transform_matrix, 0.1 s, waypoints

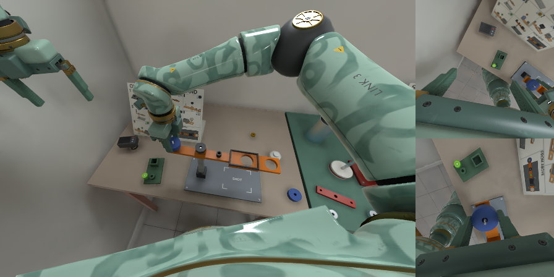R 408 53 238, 1 1 -100, 91 -41 0, 50. L 476 298 404, 1 0 -100, 0 -100 0, 110. Base. Camera 109 -14 624, 60 -11 -79, -19 -98 0
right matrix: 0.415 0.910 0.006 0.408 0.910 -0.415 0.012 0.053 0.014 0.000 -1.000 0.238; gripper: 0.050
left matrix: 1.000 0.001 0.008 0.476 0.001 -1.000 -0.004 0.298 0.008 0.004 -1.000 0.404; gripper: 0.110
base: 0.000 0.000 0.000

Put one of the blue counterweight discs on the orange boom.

right matrix: 0.415 0.910 0.006 0.407 0.910 -0.415 0.013 0.053 0.014 0.001 -1.000 0.230; gripper: 0.040
left matrix: 1.000 0.001 -0.001 0.477 0.001 -1.000 0.000 0.299 -0.001 0.000 -1.000 0.404
